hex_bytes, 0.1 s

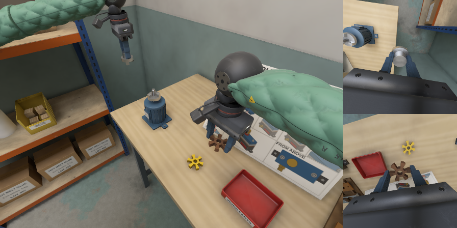R 125 374 284, 0 100 0, -62 0 79, 54. L -199 284 683, 0 100 0, -51 0 86, 33. Camera 520, -2 68 73, 100 2 0

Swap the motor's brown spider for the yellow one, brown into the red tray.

7F36DB8438008008009067FF7FF800800800800FFF
